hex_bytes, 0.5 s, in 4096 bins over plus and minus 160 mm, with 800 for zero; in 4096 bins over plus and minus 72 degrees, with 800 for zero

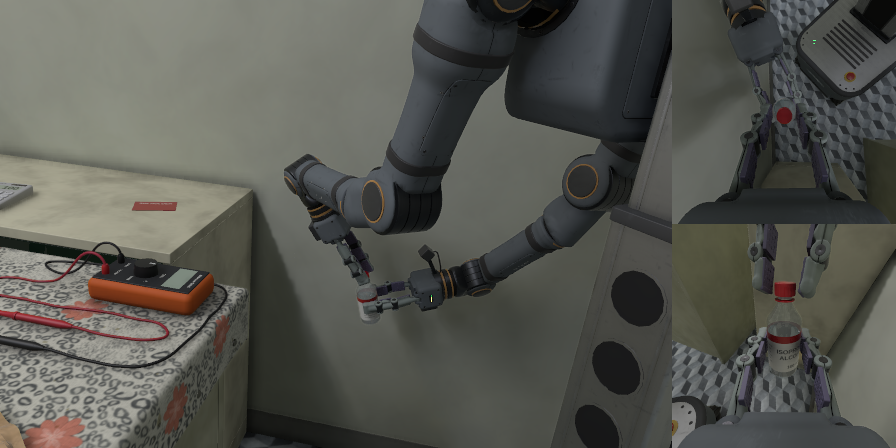R 114 533 1003, -96 26 -9, -12 -9 99, 39. L 92 462 994, 56 83 1, -22 16 -96, 32. Camera 1102, 3 35 94, 100 -8 0

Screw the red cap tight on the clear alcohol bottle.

800800800800800800B7B7FF8017F88038667FEB27
